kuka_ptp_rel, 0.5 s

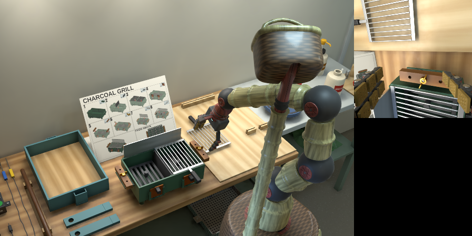R joints 1 -32 33 124 1 35 98, 416 1 1007, 35 1 -94, -92 17 -34, 105. Torso joints 123. Base. Camera -554 1023 2216, 59 -52 -62, -63 -77 5

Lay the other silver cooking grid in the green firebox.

PTP_REL {A1 9.19, A2 18.45, A3 1.37, A4 -16.46, A5 1.40, A6 0.22, A7 -10.66}
